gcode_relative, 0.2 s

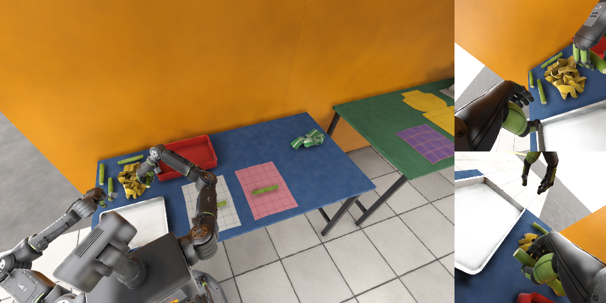R 572 -107 906, 0 0 -100, 22 98 0, 20, tips 18 31 124, 21 66 126, 4 65 125, -12 64 122, -28 62 109. L 511 110 972, 18 0 -98, -98 0 -18, 40, tips 15 -20 125, 21 -75 126, 4 -75 126, -13 -74 122, -28 -76 109. Base. Camera -250 -169 1909, 59 -32 -74, -49 -87 -2

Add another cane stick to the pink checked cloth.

T1 G91 G1 X-9.7 Y-9.5 Z18.5 A0.0 B0.1 C-2.6 S5.4
T2 G91 G1 X0.0 Y0.0 Z0.0 A0.0 B0.0 C0.0 S39.8
